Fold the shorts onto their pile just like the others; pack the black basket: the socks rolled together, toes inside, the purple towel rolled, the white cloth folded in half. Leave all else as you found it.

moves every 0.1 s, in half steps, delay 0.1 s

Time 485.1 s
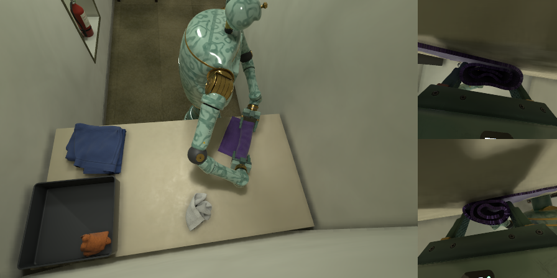C565 R579792359522550584403500525079e508726333 L590793400477545414597500475083e587747516

R500498500
hold
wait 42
R500500500500500500492 L500500500500500500492
hold
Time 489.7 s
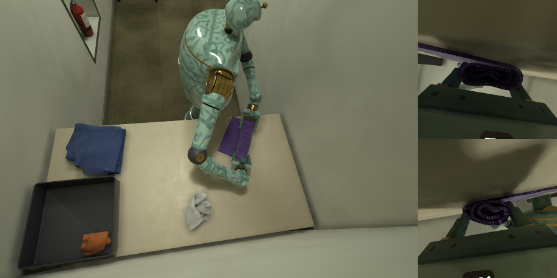C565 R579792359522550584403500525075e508726333 L590793400477545414597500475083e587747516

R500498500500500500497 L500500500500500500497
hold
hold
R500500500499500498492 L500498500500500500492
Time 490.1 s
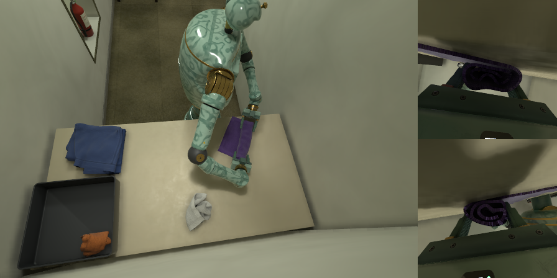C565 R579792359522550584403500525068e508726333 L590793400477545414597500475074e587747515

hold
L500500500499500498497
hold
hold
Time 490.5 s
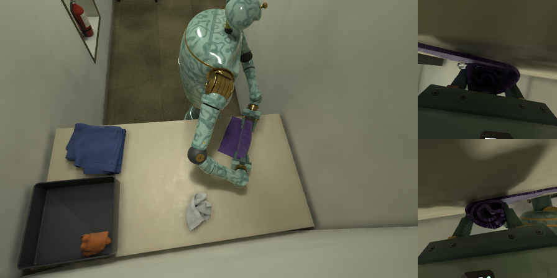C565 R579792359522550584403501525060e508726333 L590793400478545414597500475063e587748515

hold
R501500502498500501492 L500498500500500500492
hold
R500498500500500500500
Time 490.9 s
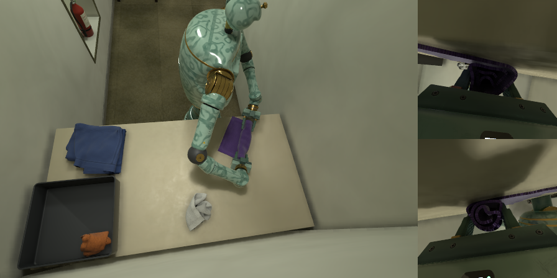C565 R579792359522550584403500525052e508726333 L590793400478545413597500475055e587748515

hold
R500500500500500500492 L500500500500500500492
hold
R500500500500500500497 L501500502500500500497
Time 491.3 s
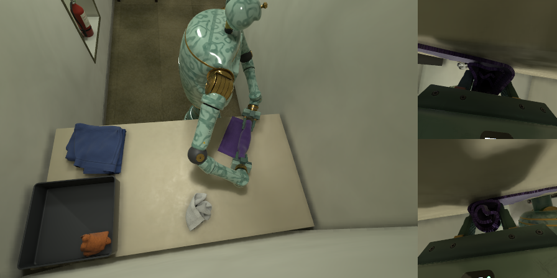C565 R579792359522550584403500525044e508726332 L590793400478545413597500475047e587748515

hold
R500500500500500500492 L500500500500500500492
hold
hold
